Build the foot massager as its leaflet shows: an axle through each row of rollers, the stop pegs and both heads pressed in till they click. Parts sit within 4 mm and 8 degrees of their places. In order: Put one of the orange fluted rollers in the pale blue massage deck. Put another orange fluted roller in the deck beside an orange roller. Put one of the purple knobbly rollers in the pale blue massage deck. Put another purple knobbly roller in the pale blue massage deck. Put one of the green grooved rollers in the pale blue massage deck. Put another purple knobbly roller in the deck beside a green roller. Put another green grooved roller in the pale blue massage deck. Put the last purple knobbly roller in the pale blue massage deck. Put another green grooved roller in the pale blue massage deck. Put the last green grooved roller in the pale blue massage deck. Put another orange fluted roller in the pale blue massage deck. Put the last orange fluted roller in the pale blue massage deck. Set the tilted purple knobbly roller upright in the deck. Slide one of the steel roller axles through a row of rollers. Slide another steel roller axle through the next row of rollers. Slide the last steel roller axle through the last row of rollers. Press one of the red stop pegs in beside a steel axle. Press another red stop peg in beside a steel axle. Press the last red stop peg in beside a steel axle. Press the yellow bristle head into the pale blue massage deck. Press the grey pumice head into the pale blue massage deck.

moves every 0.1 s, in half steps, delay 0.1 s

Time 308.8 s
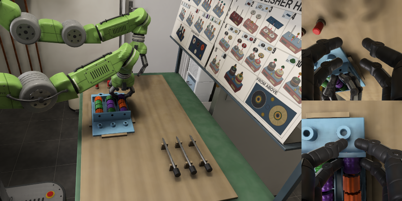C533 R477629457488588547597500525010t518487645i518512645m482521647r482478647e423588382 L490619492496597474599500485028t518522647i518478646m482478647r482522646e423572476

hold
hold
Rr500507498
hold
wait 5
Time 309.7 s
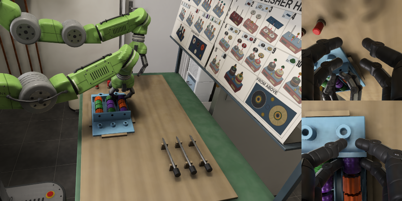C533 R477630457488588547597500525011t518486646i518513645m482521647r482478647e423588382 L490619492496597474599500485028t518522647i518478646m482478647r482522646e423572476

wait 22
Rt500499500i500501500
Rt500496501i500505501m500497499r500503499
Rt500490501i500510501m500502499r500498499
Rt500488501i500512502m500505500r500495500
Rm500505499r500495499
Rm500504500
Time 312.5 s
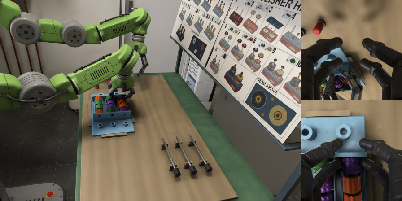C533 R477630457488588547597500525031t518476647i518523646m482524647r482476647e423588382 L490619492496597474599500485028t518522647i518478646m482478647r482522646e423572476

hold
Ri500501500
hold
Rr500498501
hold
R498498498
R498488498
R498464498502500500500
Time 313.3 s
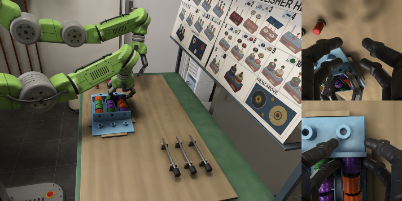C533 R477630457488588547597500525037t518473647i518526647m482527647r482473647e423588382 L490619492496597474599500485028t518522647i518478646m482478647r482522646e423572476

R498446498r500499500
R497448496r500501500
R497462496
R500480498
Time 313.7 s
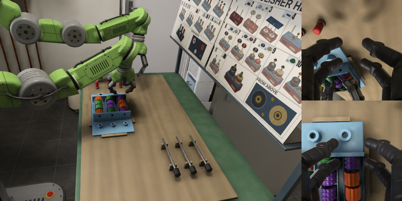C533 R477622457489587547597499524037t518473647i518526647m482527647r482472647e423585382 L490619492496597474599500485028t518522647i518478646m482478647r482522646e423572476

hold
hold
hold
B498499500
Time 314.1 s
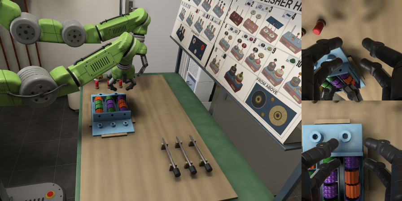C533 R477619457488587547597500525037t518473647i518526647m482527647r482473647e424584382 L490619492496597474599500485028t518522647i518478646m482478647r482522646e423572476

B490497499
B480493498
B476492498
B482494499
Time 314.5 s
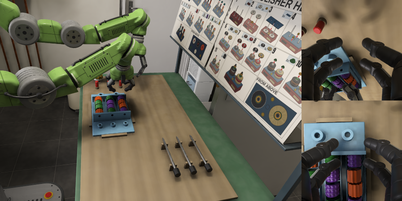C533 R475620455488587547597500524037t518473647i518526647m482527647r482473647e420584380 L488620490496597474599500485028t518522647i518478646m482478647r482522646e419572474

hold
hold
hold
hold
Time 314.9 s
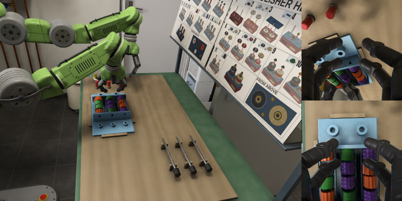C533 R469619451489587547597499524037t518473647i518526647m482527647r482473647e417584377 L482618486496597475599500484028t518522647i518478646m482478647r482522646e416572471

hold
hold
hold
hold
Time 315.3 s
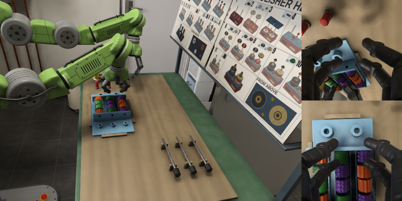C533 R470619452489587547597500524037t518473647i518526647m482527647r482473647e416584377 L483619486496597475599500484028t518522647i518478646m482478647r482522646e415572471

hold
hold
R517502478498500498500t500504500i500496500m500497500r500504500 L512496482
R530500450493500495500t500503499i500495499m500496499r500505499 L521492463
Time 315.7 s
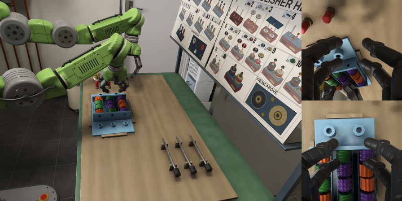C533 R470619452488587547597500524037t518473647i518526647m482527647r482473647e417584377 L483619486496597474599500484028t518522647i518478646m482478647r482522646e416572471

R546500423489502493500t500504499i500493499m500494499r500506499 L524494456
R557502410487502492500t500501500i500499500m500499500r500501500 L519502461
R564502405487502492500t500503499i500496499m500496499r500504499 L513504476
R566504404487500490500t500500501i500502501m500500501r500499501
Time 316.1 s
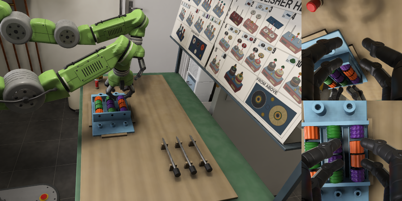C533 R481620436493591541597497523028t518477646i518521646m482522646r482478646e421582372 L488619479496597475599500484028t518522647i518478646m482478647r482522646e419571468

R564504407485500490500i500502500r500499500
R564504407485502490500t500499501
R564502405485502490500i500501500m500501500r500499500
R564504403485502490500e536498479 Le502496502
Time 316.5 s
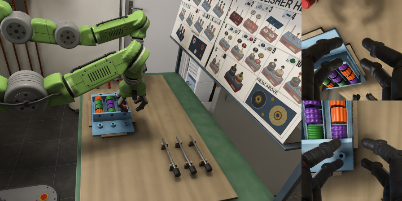C533 R493621419499594533597493524029t518477647i518522646m482522647r482478646e425581369 L489620479496597474599500484028t518522647i518478646m482478647r482522646e419571468

R564504403485502490500
R564504405485502490500
R564502407485502490500
R564502407485502490500 L496498499
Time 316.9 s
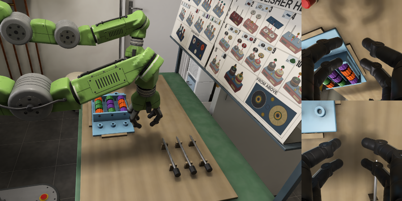C533 R508623397505597522597489523029t518477647i518522647m482523647r482477646e433579363 L489619478496597475599500484028t518522647i518478646m482478647r482522646e419571468

R562504405485502490500
R562504405487502490500
R562504409487502490500
R559504413487502490500
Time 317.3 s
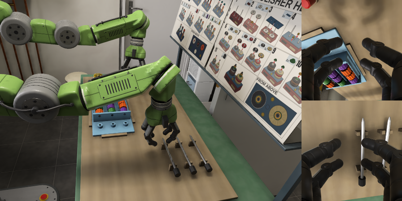C533 R522624377511599512596486523029t518477647i518522647m482523647r482477646e441576357 L489619478496597475599500484028t518522647i518478646m482478647r482522646e419571468

R544510434489502491500
R527514458491500493500
R510510483493500495500
R501502496
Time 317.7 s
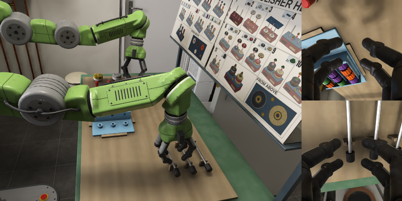C533 R531627365515599505596484524029t518477647i518522647m482523647r482477646e444575354 L489619478496597475599500484028t518522647i518478646m482478647r482522646e419571468

hold
hold
R498498500
hold
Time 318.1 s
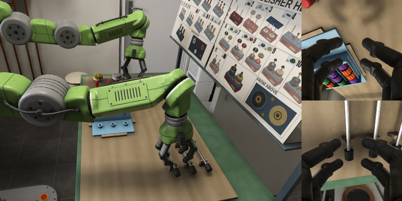C533 R531627365516599504596483524029t518477647i518522647m482523647r482477646e444575355 L489619478496597475599500484028t518522647i518478646m482478647r482522646e419571468

R498504498t500501500i500499500m500499500r500501500
R496512499
R494522499502500498500
R496530501
R498534500
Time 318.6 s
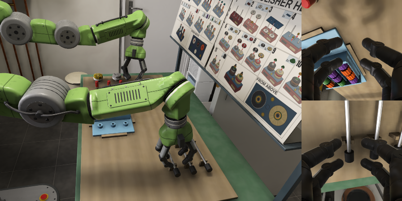C533 R531630365517598504595482524027t518478647i518522647m482522646r482478646e443578354 L489619478496597475599500484028t518522647i518478646m482478647r482522646e419571468

R498530500500500500500
R498524500
R498514500
R498504500
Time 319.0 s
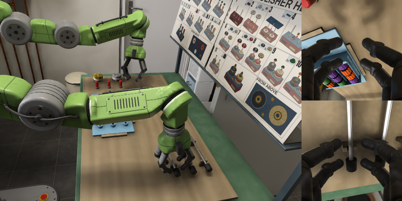C533 R531636365517598505596483524027t518478647i518522647m482522646r482478646e443579354 L489619478496597475599500484028t518522647i518478646m482478647r482522646e419571468

hold
hold
Rt500503500i500497500m500497500r500502500
Rt500506500i500495500m500495500r500505500
hold
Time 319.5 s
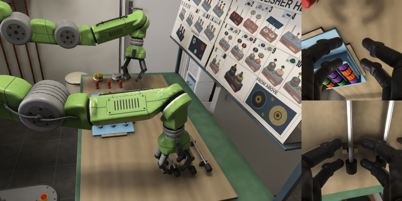C533 R531636365517598505595482524023t518481647i518519647m482520647r482480646e443579354 L489619478496597475599500484028t518522647i518478646m482478647r482522646e419571468

Rt500506500i500495500m500495500r500505500
Rt500505500i500495500m500495500r500505500
Rt500505500i500495500m500495500r500500499
Rt500505500i500495500m500500499r500499500
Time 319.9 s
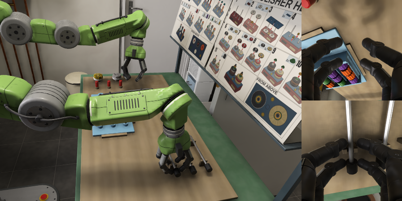C533 R531636365517598505595482524010t518487647i518514647m482516647r482483647e443579354 L489619478496597475599500484028t518522647i518478646m482478647r482522646e419571468

Rt500501500i500495500
Ri500495500m500501499
Ri500495500
Rt500503499i500498499m500499500r500503499
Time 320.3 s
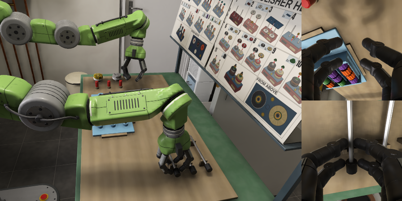C533 R531636365517598505595482524006t518488647i518510647m482517646r482481647e443579354 L489619478496597475599500484028t518522647i518478646m482478647r482522646e419571468

Rt500507497i500494497m500494498r500508497
Rt500511495i500489494m500489496r500513495
Rt500510496m500489496r500511496
hold
